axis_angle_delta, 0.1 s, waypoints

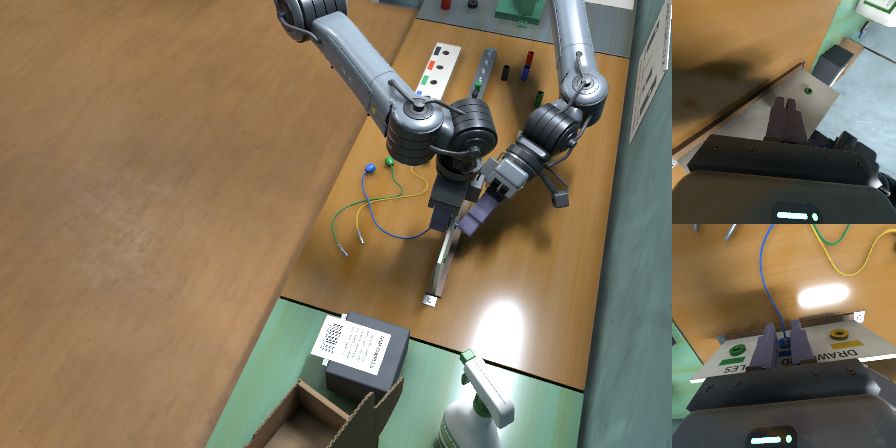R 484 -20 62, -4 -7 -100, -86 52 0, 22. L 506 21 53, 42 -74 -52, 49 -30 82, 3. Camera 1090 -288 888, -60 9 -79, 18 98 -3

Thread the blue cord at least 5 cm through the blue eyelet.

right position: -1.4 -1.8 1.0; rotation: 0.06 -0.08 -0.99 10.1
left position: 1.5 2.7 0.0; rotation: 0.83 0.35 0.44 9.5; gripper: 0.0
